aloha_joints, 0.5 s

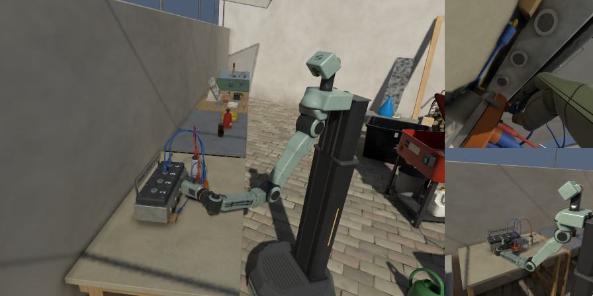R joints -16 28 74 -90 -83 -10, 689 -98 128, -24 -97 0, 97 -24 4, 9, tips 16 40 149, 31 67 150, 11 69 149, -13 52 68. Torso joints 593. Base. Camera 887 1122 870, -26 -88 -40, -96 27 4
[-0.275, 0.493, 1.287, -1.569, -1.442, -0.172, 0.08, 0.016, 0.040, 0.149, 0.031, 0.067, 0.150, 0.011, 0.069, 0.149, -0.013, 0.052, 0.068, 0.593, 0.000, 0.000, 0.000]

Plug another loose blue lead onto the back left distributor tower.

[-0.274, 0.486, 1.272, -1.559, -1.447, -0.158, 0.00, 0.025, 0.083, 0.129, 0.027, 0.046, 0.141, 0.007, 0.049, 0.139, -0.013, 0.052, 0.068, 0.592, 0.000, 0.000, 0.000]
